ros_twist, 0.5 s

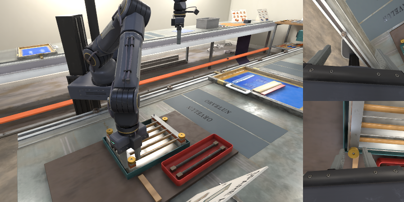R 300 -621 74, 0 -1 -100, 64 77 0, 42. L 442 57 330, 0 0 -100, 0 -100 0, 110. Base. Camera 440 -1064 544, -13 87 -48, 99 13 -3

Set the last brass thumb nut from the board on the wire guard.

right_twist: {linear: {x: 0.012, y: 0.044, z: 0.102}, angular: {x: 0.00, y: 0.00, z: 0.62}}
right_gripper: {position: 0.042}
left_twist: {linear: {x: 0.000, y: 0.000, z: 0.000}, angular: {x: 0.00, y: 0.00, z: 0.00}}
left_gripper: {position: 0.110}
cmd_vel: {linear: {x: 0.000, y: 0.000}, angular: {z: 0.000}}
